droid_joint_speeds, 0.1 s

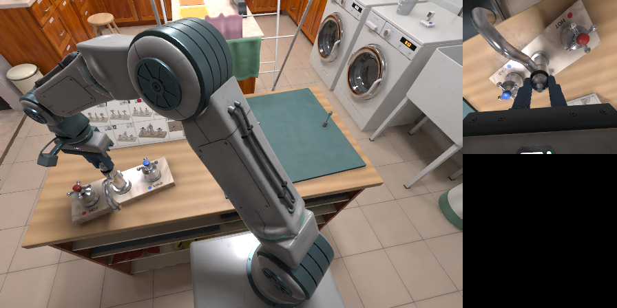R joints -37 32 22 90 -13 60 -100, 398 430 171, 1 0 -100, 31 95 0, 26. Torso joints 539. Base. Camera -4 137 681, 58 -11 -80, -19 -98 0

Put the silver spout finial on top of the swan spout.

[0.01, -0.01, 0.00, 0.02, 0.00, -0.01, -0.01, 1.00, 0.000, 0.000, 0.000, 0.00]
